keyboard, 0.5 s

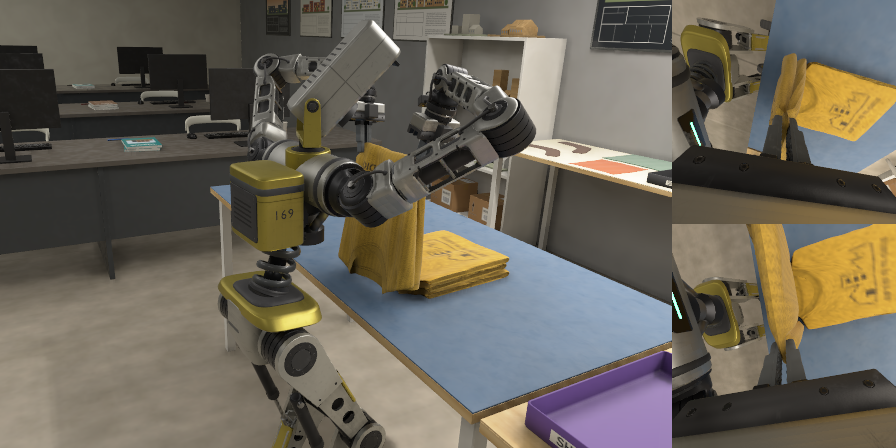R 207 292 1301, -24 96 13, 83 13 54, 8. L 82 293 1495, 3 96 -27, 83 13 54, 8. Base. Camera 646, 1 32 95, 100 -3 0

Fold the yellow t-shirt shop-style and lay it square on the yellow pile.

R> d45 f16 w28 i1 l1 L> d44 f15 w28 i1 l1
